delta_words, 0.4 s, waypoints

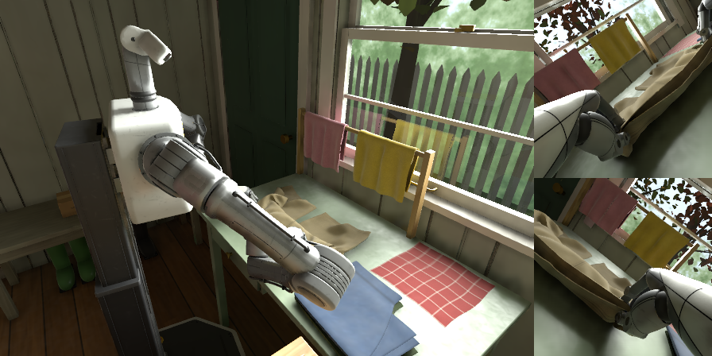R 88 761 897, 31 91 27, 68 -41 61, 0, tips 19 53 131, 28 63 137, 7 59 135, -11 52 131. L -86 761 1160, 39 92 10, -89 40 -21, 0, tips 20 -55 129, 22 -68 137, 5 -60 134, -11 -57 132. Base. Camera 1598, -1 46 89, 100 2 0

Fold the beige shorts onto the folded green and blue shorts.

R left 4 up 3 near 4 tipaway 0t503530482i491471486m499488494 L left 5 up 3 near 3 tipaway 0t503476485i499529488m500509496r500500500 B414484501
